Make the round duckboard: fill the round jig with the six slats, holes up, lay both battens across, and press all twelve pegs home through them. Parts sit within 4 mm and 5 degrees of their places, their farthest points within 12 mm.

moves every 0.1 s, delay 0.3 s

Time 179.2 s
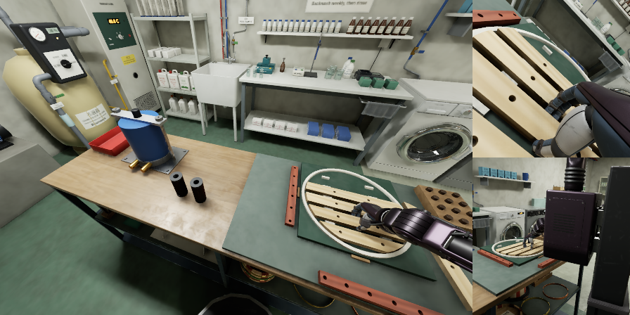C543 R600637314499600500531500595036t513513605i519562606m505561605r491536547l482535543e613563234 E506543

R501483499t500497500
R508474495500504500500t500499500i500502500r500500501l500499502
R516472490500509500500t500501500r500499503l500499503
R525479483500515500500r501497504l500498505
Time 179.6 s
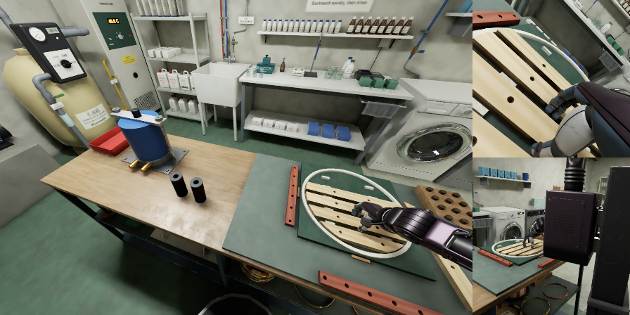C543 R600635314499600500531500595045t513509605i519567606m505566605r491536547l482535543e613563233 E506543

R532489479500518500500t500502499r500499505l500499503
R536497477500520500500l500500502
R537499477500520500500r500501503l501500501
R536500477499520499500r500500502l501500501
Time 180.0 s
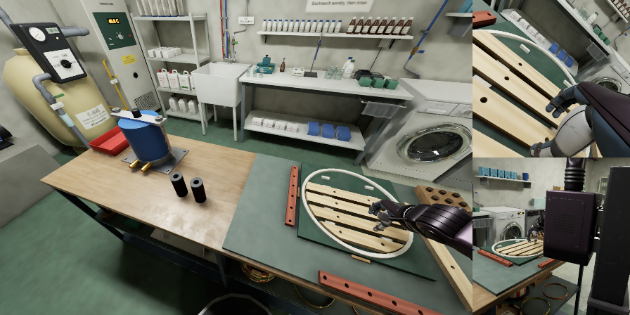C543 R608625309499600500545500590046t513509605i519568606m505567605r492533551l481533547e613559226 E506543

R536500477499520499500r500500502l500500501
R536500477500520500500l500500501
R536500477500520500500l500500501
R536500477500520499500e499506489
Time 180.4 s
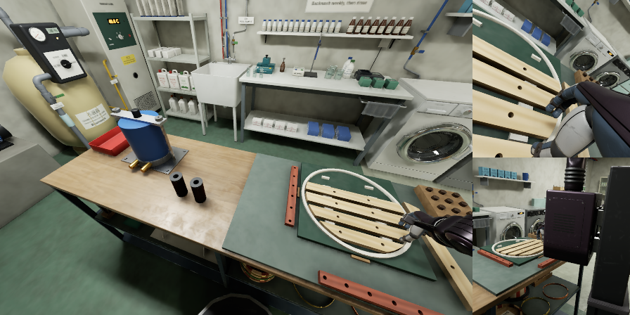C543 R624625299499600500568500573044t513511604i519568606m505567605r492534554l482533548e612556219 E506543

R536500477499521499500
R535499478500520500500
R536499478500520500500l501500501
R536499478500520499500
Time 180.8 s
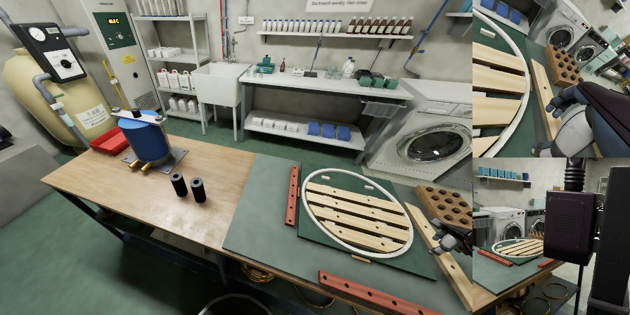C543 R639625290499600501586500551044t513511604i519568606m505567605r492534555l482533549e611555215 E506543

R536500477499520499500
R536500477499520499500
R536499477500520500500
R536499478500520500500
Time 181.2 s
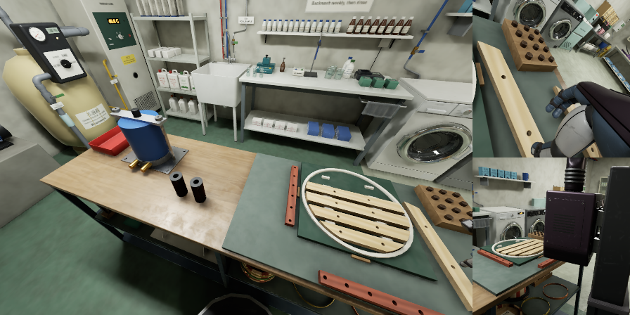C543 R654625280499600501597501525044t513511604i519568606m505567605r492534555l482533550e611555214 E506543

R536499478499520499500
R536500477499520499500
R534501478500520499500
R529506481500517500500
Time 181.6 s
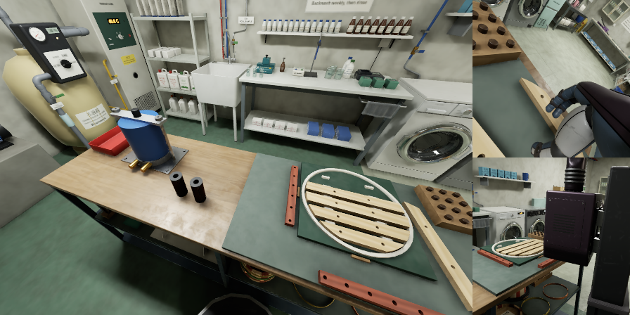C543 R669625271499600501600501496044t513511604i519568606m505567605r492534555l482533550e612556217 E506543

R522512486499513499500
R513516492499507499500
R504515497
R500509500
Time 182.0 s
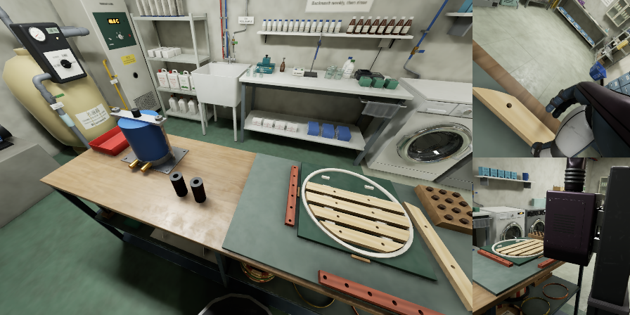C543 R683627262499600501596501471044t513511604i519568606m505567605r492534555l482533550e613559224 E506543

hold
hold
hold
R498506500t500499500m500501500
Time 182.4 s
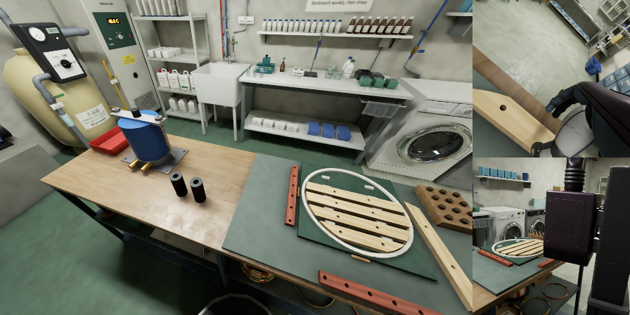C543 R685632261500600500594500467044t513511604i519568606m505567605r492534555l482533550e613562229 E506543

R497513500
R498517500
R498515500500501499500
R498512500
R499508500
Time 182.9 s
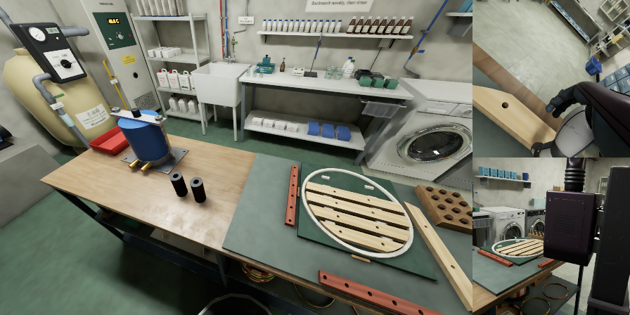C543 R685635261500600500594500467045t513510604i519568606m505568605r492534555l482533550e613563231 E506543

R499504500
R498501500
hold
hold
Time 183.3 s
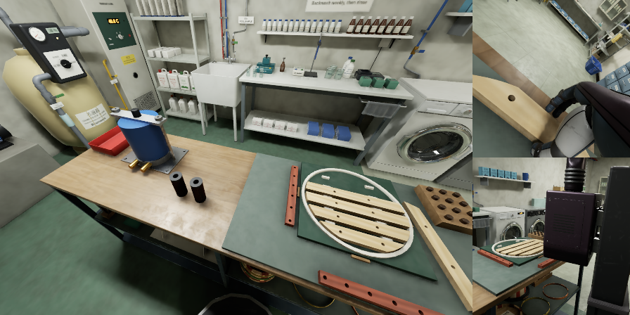C543 R685640261500600500594500466045t513510604i519568606m505568605r492534555l482533550e613565233 E506543

hold
Rt500506500i500495499m500495500
R499500500
Ri500495500m500495500
Rt500499500i500501500m500495500
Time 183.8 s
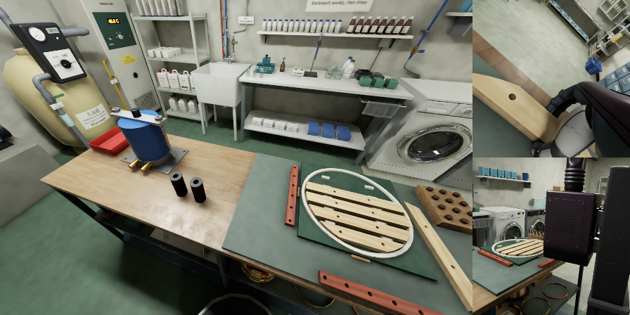C543 R685641261500600500594500466045t513510604i519568606m505568605r492534555l482533550e613565234 E506543

Rt500504500i500499500m500498500
Rt500511499i500496499m500497499r500500498l500500498
Rt501517497i500493499m500495498
R498498500t501515497m500494498r500500497l500500498
R498490500t501515497i499492499m500492498l500500498
R498481501r500500498
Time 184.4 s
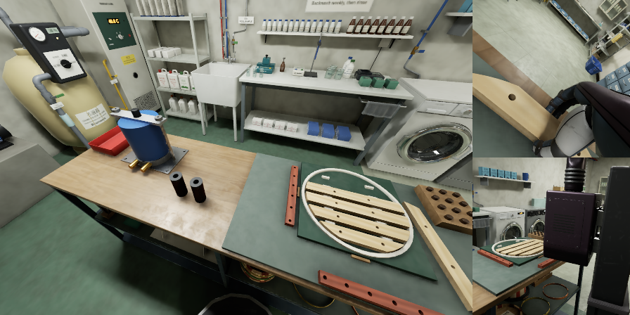C543 R685641261500600500594500466037t513514604i520564605m505563605r492534555l482533550e613565234 E506543

R497471502500499500500r500500498l501500498
R494467507500497500500r500500498
R486473518500492500500
R478483532500486500500r500500498l500500498
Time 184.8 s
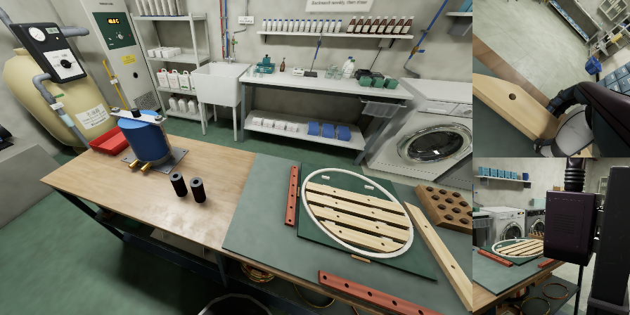C543 R685637261500600500594500466035t513516604i520563605m505564605r492534552l482533547e613564232 E506543

R473493542500482500500
R470497546500480500500
R469499547500479501500r500501498l500501499
R469499547500479501500
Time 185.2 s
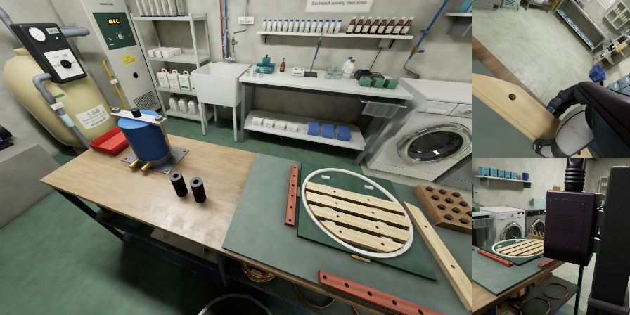C543 R680627268500600500597500477035t513516604i519563605m505563605r492534550l483533545e613559226 E506543

R468500548501480500500
R468500548501480500500
R468499548500479500500
R469499546500479500500
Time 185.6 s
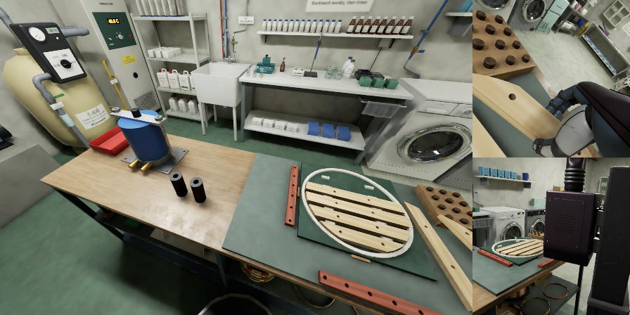C543 R668626287500600500600500505035t513516604i519563605m505563605r492534548l482534544e613560229 E506543

R469499546500480500500e499502524
R469500547500480500500e497501526
R469499547500480500500e496501529
R469499547500479500500
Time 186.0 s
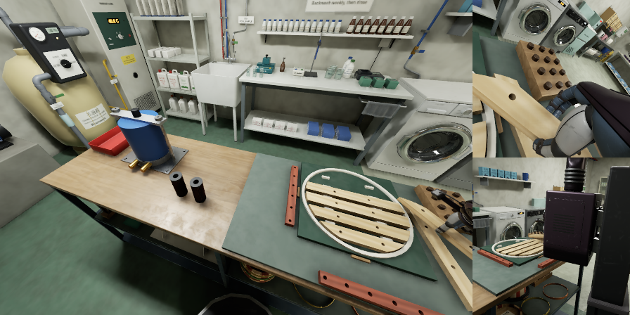C543 R656626306500600500594500534035t513516604i519563605m505563605r492535548l482534543e613562236 E506543

R469498547501479501500
R469499546501480500500
R469499546500480500500
R469499546500480500500
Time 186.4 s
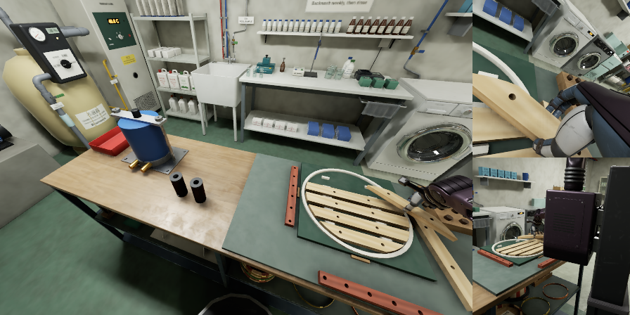C543 R643627325500600499580500560035t513516604i519563605m505563605r492535548l482534543e611564247 E506543

R469499547501480500500
R470499545501480500500
R472502542500481500500
R475506536500484500500
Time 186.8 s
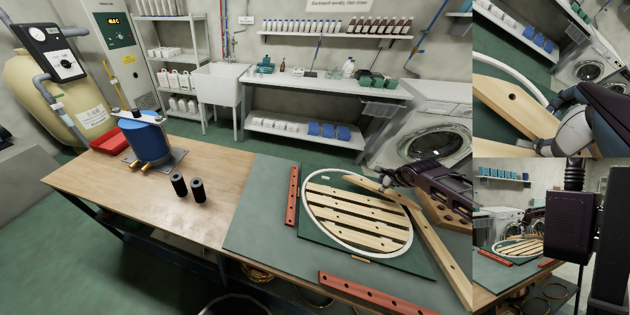C543 R631627345500600499560501580035t513516604i519563605m505563605r492535548l482534543e607566261 E506543

R483511524500489499500
R492512511
R497507502501498500500
R499502499
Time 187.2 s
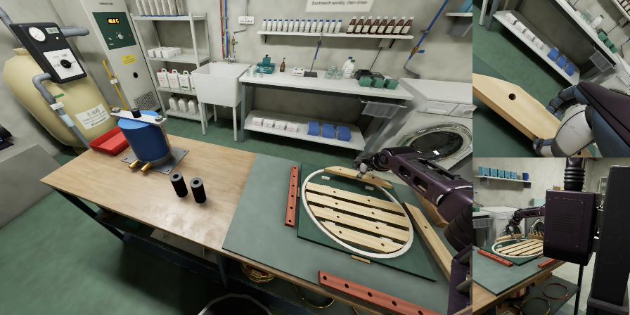C543 R620628362499600499537501593035t513516604i519563605m505563605r492535548l482534543e597570277 E506543

hold
hold
hold
hold
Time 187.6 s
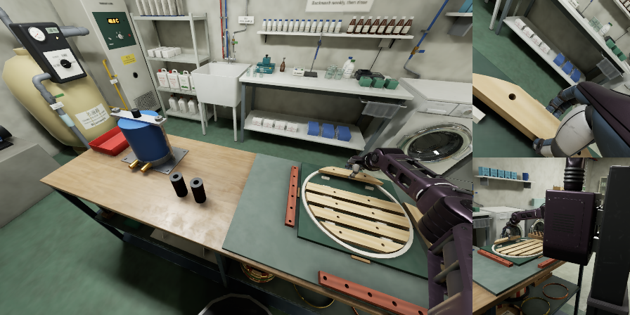C543 R618632365499600500532500595035t513516604i519563605m505563605r492535548l482534543e594573280 E506543

R499498498
R499498497
hold
hold
hold
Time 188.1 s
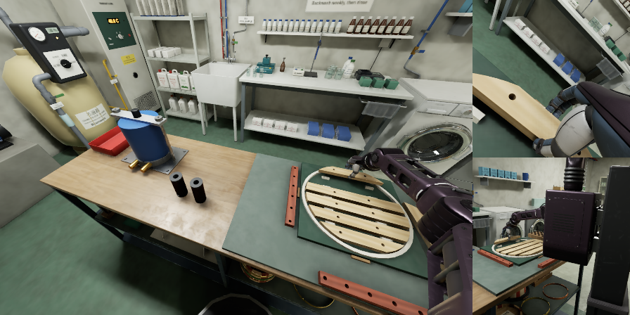C543 R618632365499600500532500595035t513516604i519563605m505563605r492535548l482534543e594573280 E506543

R499501499
R499504499
R499507499
R499507500500500501500
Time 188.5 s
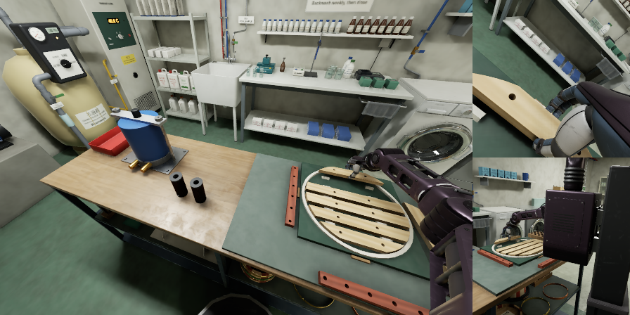C543 R618632365499600500532500595035t513516604i519563605m505563605r492535548l482534543e594572280 E506543

R499507499
R499506499
R499505499
R498503499
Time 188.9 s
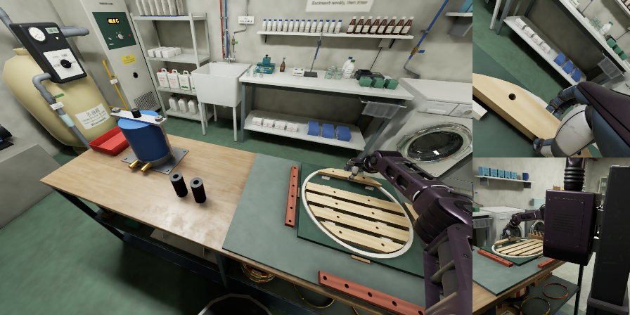C543 R618635365498600500532501595035t513516604i519563605m505563605r492535548l482534543e593574281 E506543

R498501499
hold
hold
Rt501508499i500496499m500496499
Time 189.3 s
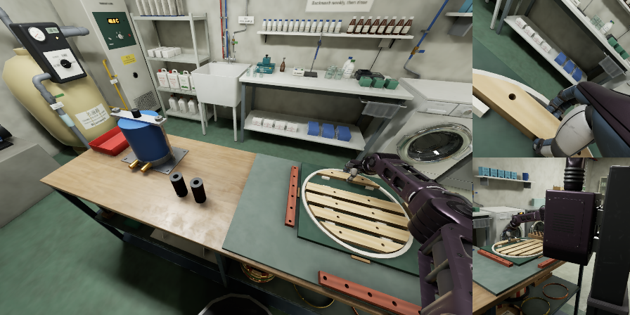C543 R618637365498600500532501595035t513516604i519563605m505563605r492535548l482534543e592576281 E506543

R499498499t501500500i500499500m500499500
Rt500498500i500502500m500502500
R499497499t500497500i500504500m500504500
R499490499
R500482497500501500500e508487493
R503474491500505500500r500500503l500499502
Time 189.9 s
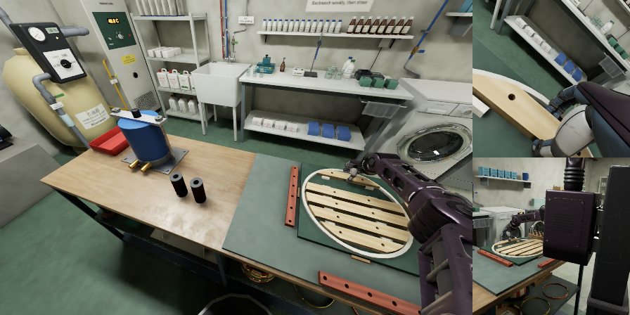C543 R618637365498600500532501595038t513513604i520564605m505564605r492535548l482534543e592576281 E506543

R507471483500509500500t499499500r500499503l500499505
R512478475500514500500r499501504l500499504
R515488469500518500500r500500504
R517495466500520500500r500500504l500500501
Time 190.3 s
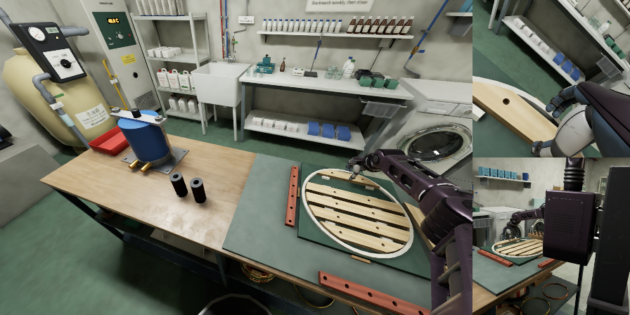C543 R619631364498600500535501594043t513512604i520568605m505568605r492535548l482534544e595571279 E506543

R518498465500520500500r500499503l500500501
R518499466500520500500l500500501
R517499467499520500500l500500501
R517499466499520500500
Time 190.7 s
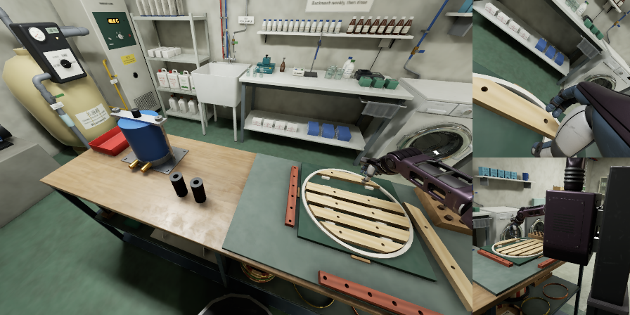C543 R625625353499600501555500583044t512511604i520568605m505568605r492534554l482533548e604566267 E506543

R517499466500520500500l501500501
R517500466500520500500
R517500467499520500500
R517500467499520500500
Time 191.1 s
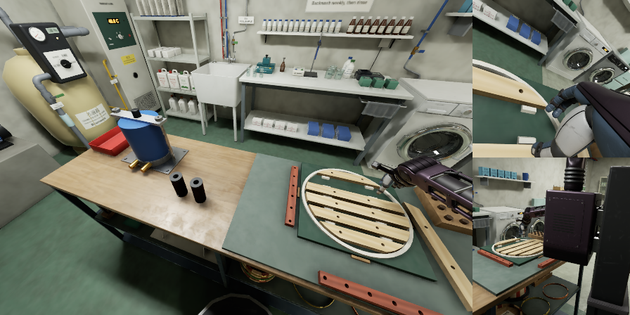C543 R633625339499600500577501564044t512511604i520568605m505568605r492534555l481533549e608564257 E506543

R518499466499520500500
R518499466500520500500
R517499467500520499500
R517500467499520499500
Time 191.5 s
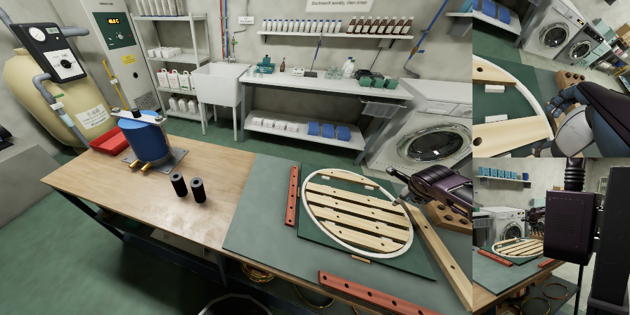C543 R640625325499600500592501540044t512511604i520568605m505568605r492534555l482533550e611564250 E506543

R517500467499519500500
R518499466500520500500
R517500468500519500500
R514506472499516500500
